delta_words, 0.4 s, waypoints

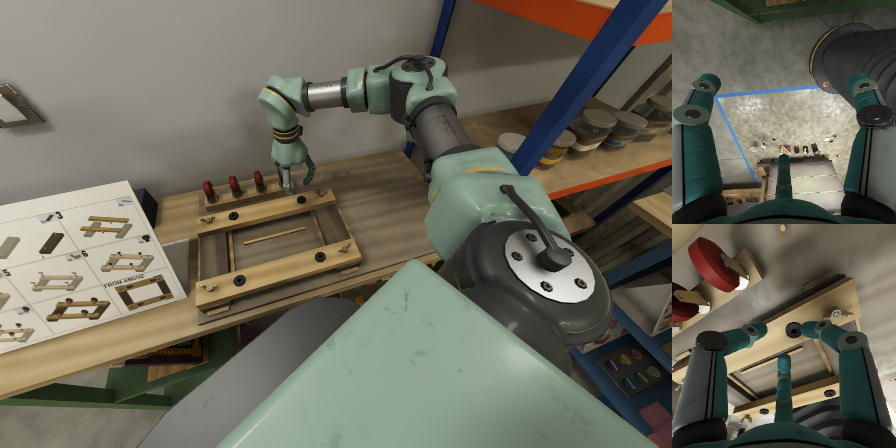R -117 492 532, 0 100 0, 76 -1 -65, 44, tips 0 -30 147, 26 15 147, -26 15 147. L -509 323 -105, 0 100 0, 74 0 68, 142, tips 0 82 147, 71 -41 147, -71 -41 147. Base. Head -42 52. Camera 604, 0 79 61, 100 0 0

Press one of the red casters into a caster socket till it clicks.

R left 20 up 7 away 27 ccw 52 open 1i500500500m499500500 L right 0 B500500500
